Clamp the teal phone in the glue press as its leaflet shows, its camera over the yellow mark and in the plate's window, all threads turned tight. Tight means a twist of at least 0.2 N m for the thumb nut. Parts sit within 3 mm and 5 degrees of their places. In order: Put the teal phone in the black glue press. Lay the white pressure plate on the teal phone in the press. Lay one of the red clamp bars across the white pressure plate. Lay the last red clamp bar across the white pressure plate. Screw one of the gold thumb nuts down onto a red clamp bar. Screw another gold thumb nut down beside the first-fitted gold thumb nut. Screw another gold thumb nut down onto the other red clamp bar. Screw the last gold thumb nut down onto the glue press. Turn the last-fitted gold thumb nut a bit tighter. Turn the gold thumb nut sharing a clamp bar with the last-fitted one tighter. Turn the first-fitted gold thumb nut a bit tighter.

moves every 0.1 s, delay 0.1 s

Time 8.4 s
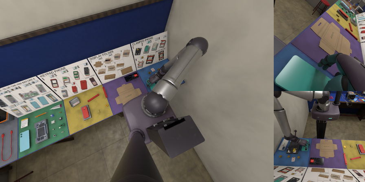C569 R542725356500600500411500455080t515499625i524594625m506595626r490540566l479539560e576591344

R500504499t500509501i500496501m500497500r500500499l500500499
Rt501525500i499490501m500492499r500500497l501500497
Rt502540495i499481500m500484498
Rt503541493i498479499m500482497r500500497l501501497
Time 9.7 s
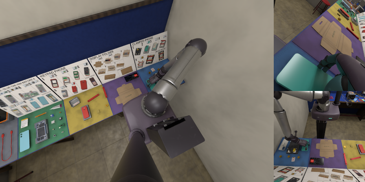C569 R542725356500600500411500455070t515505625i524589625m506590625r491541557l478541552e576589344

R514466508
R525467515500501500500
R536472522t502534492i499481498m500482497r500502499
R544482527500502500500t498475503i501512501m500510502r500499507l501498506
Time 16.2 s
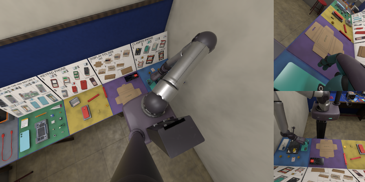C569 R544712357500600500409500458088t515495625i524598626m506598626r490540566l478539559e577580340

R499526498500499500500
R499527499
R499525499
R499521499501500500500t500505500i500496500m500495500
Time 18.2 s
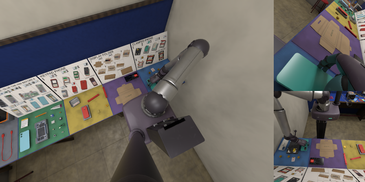C569 R544723357500600500410500457070t515505625i524590626m506590625r490541557l479540552e578588342

R524467515
R534471522t502541492r499501499l500501499
R542480527
R548490530
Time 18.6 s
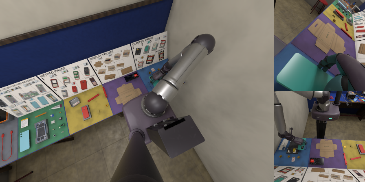C569 R552712362500600501410500457070t515505625i524590626m506590625r490542556l478542551e578581339

R547499530
R543505527
R534511521t502539493i499480499m499479496r500501500
R524515514t502538494i499481499m499480497
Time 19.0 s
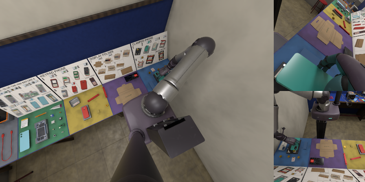C569 R568712372500600500410500457070t515505625i524590626m506590625r490542556l478542551e581589340

R514518509t502537494
R507518505t502536494i499482499m500481497
R503516502t502538494i499481499m500480497
R501512500
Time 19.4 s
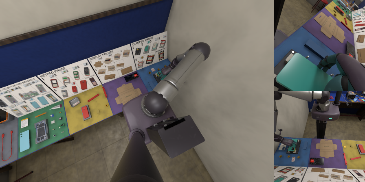C569 R573718376500600500410500457070t515505625i524590626m506590625r490543556l478542551e581596341

R500507499t501536494i499482499m499481497
R500503499
hold
Rt502535495i499483499
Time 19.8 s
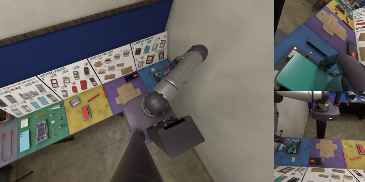C569 R573721376500600500410500457070t514505625i524590626m506590625r490543556l478542551e582598341

Rt502533496i499484500m500482498
Rt502532496i499485500m500483498
Rt502530497m500484498
R499499497i499485500
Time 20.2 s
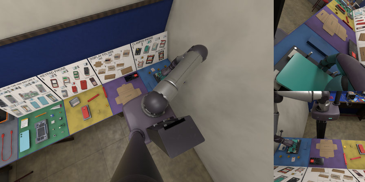C569 R573721376500600500410500457070t514505625i524590626m506590625r490543556l478542551e582598341

R498500496501501500500
R498502496t502531497
R499503498t502534495i499484499m499482497
R499506499t503536495i499483500m499481497
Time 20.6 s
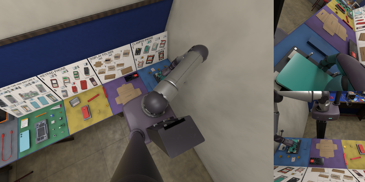C569 R573722375500600501409501458070t515505625i524590626m506590625r490543556l478542551e582598341

R500508499i499482500
R499508499
R500506499
hold
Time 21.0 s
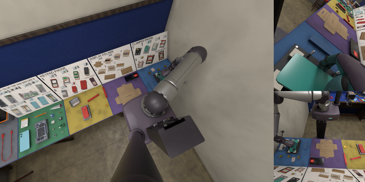C569 R573725375500600501409500458070t515505625i524590626m506590625r490543556l478542551e582601341

Rt502538494i499481499m500480497
R500500499
hold
Ri499482499
hold
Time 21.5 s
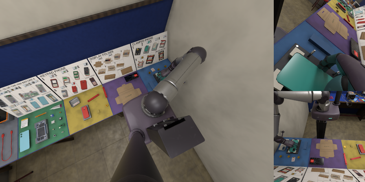C569 R573725375500600501409500458070t515505625i524589626m506589625r490543556l478542551e582602342

Rt501519499i500491500m500490499
Rt500499500i500500501m500499500
R499500498500499499500t500498500i500502500m500502500
Rt500497500i500504500m500504500
R499500499t500495500i500506500m500506500r500499502l500499501
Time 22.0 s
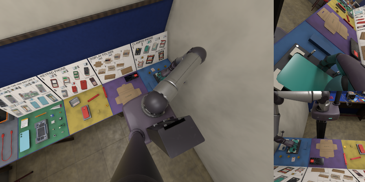C569 R573725375500600501409500458075t515501624i524591626m506591625r490543556l478542551e582602342

Rt500495500i500506500m500507500r500500504l501497503
R499498499t500497500i500501499m500507500r500499504l501498506
R499495499l500500504
R499488499t500501500r500497504l500500503
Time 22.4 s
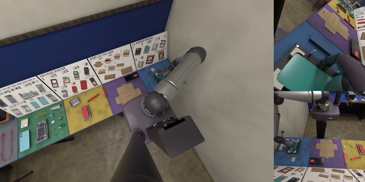C569 R573725375500600501410500457086t515496624i524596626m506598625r490542560l479540555e582601342

R500480498501501500500i500501500m500499500r500498504
R501473497501507500500t500498500i500503500m500499500r500499505l500500502
R502470497500517500500r500500502
R506472498500529500500r500500502
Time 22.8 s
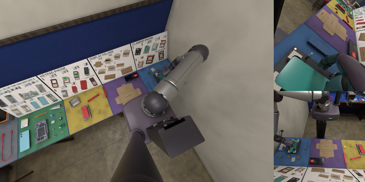C569 R573717375501600501407501464088t515495624i524598625m506598625r490540565l478540558e583594339

R511477502500542500500l501500501
R520484509500553500500e520481470
R528490518500560501500l501499501e520489471
R535495526501563501500e518494474
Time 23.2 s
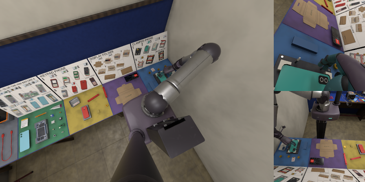C569 R577711377501600501400501509089t515495624i524598625m506598625r490540566l479540559e589587330

R539498531501564500500e516498477
R540499531501565500500e514498478
R537500527501565500500
R533501519501565500500
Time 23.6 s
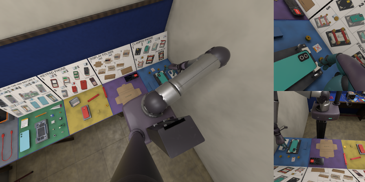C569 R590711387501600500434501575089t515495624i524598625m506598625r490540567l479539559e594586322

R529503510501565500500
R524505501500565500500e536532441
R521505496500565500500e539554432
R519503493500565499500e531565442
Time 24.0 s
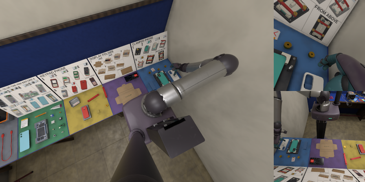C569 R600712391500600499503501600089t515495624i524598625m506598625r490540567l479539559e603593307

R519501493501565499500e518561464
R516501492501562499500e507548488
R512502491501556499500e500536504
R507502491501545498500e497525512
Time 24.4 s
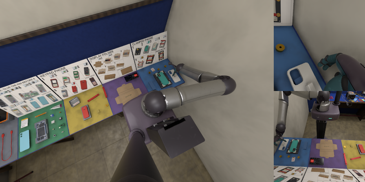C569 R606713388499600500570501572089t515495624i524598625m506598625r490540567l479539559e608610298

R504502493500533498500e496517514
R501501495500520499500e497510510
R500500498500510499500e498507506
hold
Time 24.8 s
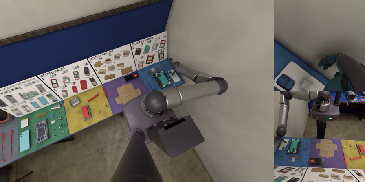C569 R607714386500600500591500541089t515495624i524598625m506598625r490540567l479539559e607615301

hold
hold
R500503499
R500507499
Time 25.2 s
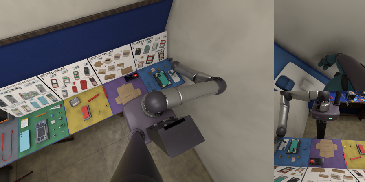C569 R607714386501600500592499539089t515495624i524598625m506598625r490540567l479539559e607615302

R500515500500500501500
R500521500
R500526500
R499527500499500500500e496519506
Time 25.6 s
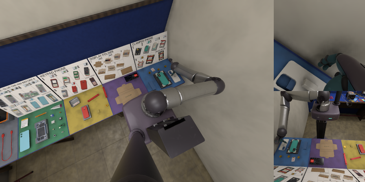C569 R608719386500600500592500539089t515495624i524598625m506598625r490540567l479539559e606619303

R499524500
R499519500t500506500i500493500m500494500
R500513499t500512500i500488500m500488500
R500509499t500511500i500495500m500494500
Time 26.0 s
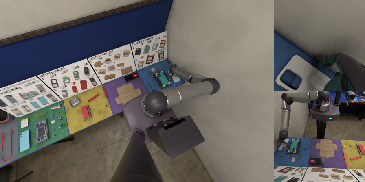C569 R608727386500600499592500539081t515499625i524594625m506595625r490540567l479539559e605624305

Rt500503500i500499500m500495500
Rt500503500i500497500m500498500r500501499
Rt501510501i499492501m500494500r500500497l500500498
Rt501517500i499490500m500492499
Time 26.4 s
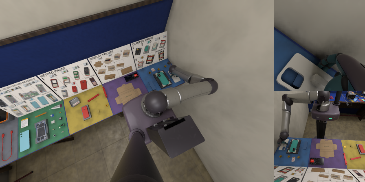C569 R608729386500600499592500539073t515502624i524590625m506590625r490540566l479539559e605625305

Rt501518500m500492499r500500497l501500497
Rt501519500i500490500m500491500r500500497
Rr500500497l501501498
Rr500500497l500500498
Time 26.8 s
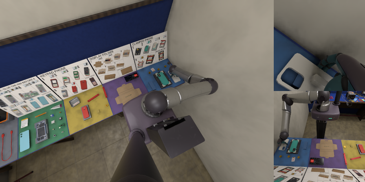C569 R608729386500600499592500539071t515503625i524589625m506589625r490540562l479540556e605625305

R499498499r500500497l500500498
R499495499
R498488499r500501497l500501498
R496479498e504488493
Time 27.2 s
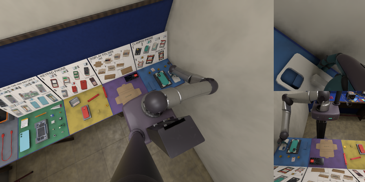C569 R608728386500600499592500539071t515503625i524589625m506589626r490540559l479540554e605624305

R490470497
R482464494m500492499r500501499l500501499
R470462491500499500500
R458467487e502481498
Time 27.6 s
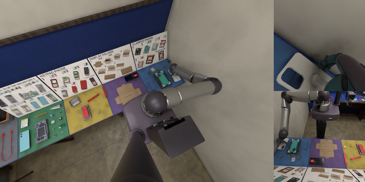C569 R604719385500600499592500539071t515503625i524589625m506589626r490541557l478541552e606617303

R449476484500498500500r499501499l500501499e500491501
R443486482e498500506
R444496483500498500500e496506511
R449504485e495510514
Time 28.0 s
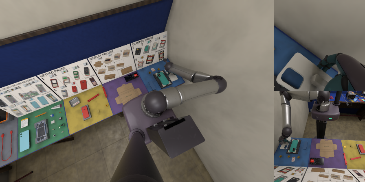C569 R587711380500600500591500541071t515503625i524589625m506589626r490542556l478542551e606615304

R460512487e494515514
R472517490e495516511
R482520494e495519508
R490521497
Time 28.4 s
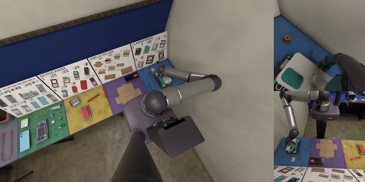C569 R575715376500600500591500542071t515503625i524589625m506589626r490542556l478542551e604620308

R495518498
R498513499500499500500
R499508499
hold
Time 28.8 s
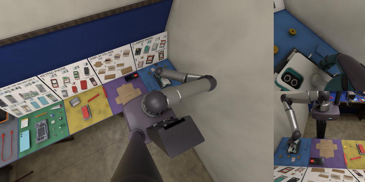C569 R573722376500600499590500543071t515503625i524589625m506589626r490542556l478542551e603624310

hold
hold
R500500499499500499500
R500500499498500499500
R500501499497501498500
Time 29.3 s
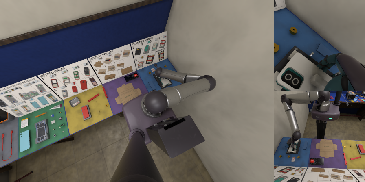C569 R573722376500600499590500543071t515503625i524589625m506589626r490542556l478542551e603624310

R500501499497501498500
R499501499
R499501499
R499503499
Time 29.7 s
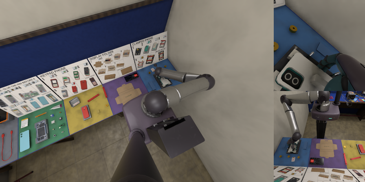C569 R573723376502600496591500542071t515503625i524589625m506589626r490542556l478542551e602624312

R500504499
R500504500
R500503500
hold
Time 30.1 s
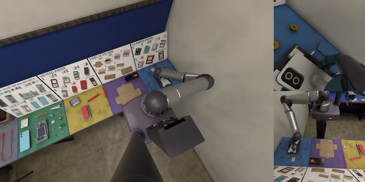C569 R573724376502600496591500542071t515503625i524589625m506589626r490542556l478542551e602625313

hold
R499500499
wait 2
Rt501509500i499495500m500496499
Rt500499500i500499500m500499500
R499500499500499500500t500498500i500502500m500502500
Rt500496500i500504500m500504500
R499500499t500495500i500507500m500507500r500499502l500499501
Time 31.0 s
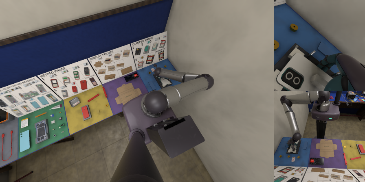C569 R573725376502600496591500542075t515501624i524591625m506591625r490542556l478542551e602625313

Rt500497500r500499506l501498505
R500496499m500503500r500500505l500499503
R499492499r500500503l501499505
R498484499500499500500i500499500r500500502l500500503e503491497
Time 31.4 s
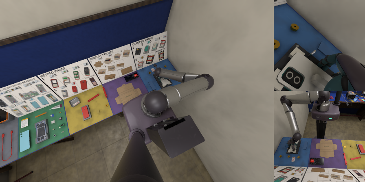C569 R573724376502600496590500543085t515497624i524597625m507597625r490541561l478541555e602624313

R495477498500498500500t500506500i500493500m500494500r500499505l501499504e504489495
R488472497500493499500t500512500i500487500m500488500
R478471494500488499500t500511500i500488500m500488500
R463475492500480500500t500511500i500488500m500488500e501481503
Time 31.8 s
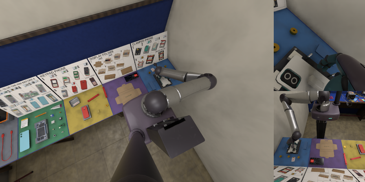C569 R570715375503600496587499549063t515507625i524585625m506586625r490540566l479539559e603619312

R450482489500473500500t500510500i500488500m500488500e499485507
R439489486501467500500t500510500i500488500m500488500e495491513
R433494484501464500500t500509500i500495500m500494500e491495519
R430497483501462500500t501500500e489497523
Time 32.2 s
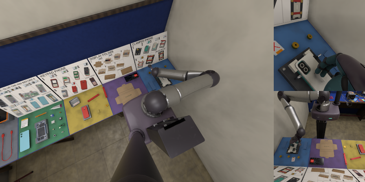C569 R554711372504600497570499572040t515518625i524572625m506573626r490540566l479539559e602615316

R429498483501461501500t500503499i499497499m500496499r500500499e486497526
R429499483501461501500t500504500i500498500m500497500r501500500e483499529
R429499483500461501500t500506499i500498500m500498499r500500499e482500530
R428499483500461501500t500503500m500500501r500500501e477502533
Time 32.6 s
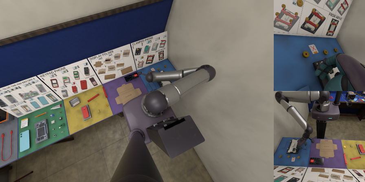C569 R531710367505600500531498595032t515522624i524570625m506570625r490540566l479539559e596615325

R428499483500461501500t500504499i500498499m500498499r499500500e474501535
R429499483501461501500t500499500i500501500m500501500e471500536
R429499483500461501500i500501500m500501500e467498537
R429499484500461502500t500498501i500501501e462496537
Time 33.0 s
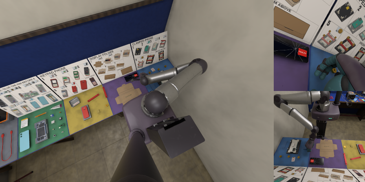C569 R507710361504600503486498599030t515525624i524569625m506569625r490540566l479539559e587615338

R429499484500461502500r501500500e460493537
R429500484500461502500e456491537
R429500484500461501500e450491536
R429500484500461501500e445488535
